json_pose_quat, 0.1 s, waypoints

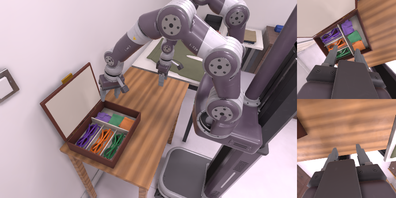R 355 -141 154, 1 0 -100, 0 -100 0, 59. L 517 169 233, 21 1 -98, -61 -78 -14, 55. Base. Camera 160 667 813, 23 -67 -70, -93 -37 5
{"right": {"position": [0.355, -0.141, 0.154], "rotation": [0.001, -1.000, 0.001, -0.003], "gripper": 0.059}, "left": {"position": [0.517, 0.169, 0.233], "rotation": [0.042, -0.938, 0.330, -0.098], "gripper": 0.055}, "base": [0.000, 0.000, 0.000]}

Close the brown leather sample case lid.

{"left": {"position": [0.531, 0.182, 0.278], "rotation": [0.080, -0.886, 0.438, -0.131], "gripper": 0.049}, "base": [0.000, 0.000, 0.001]}
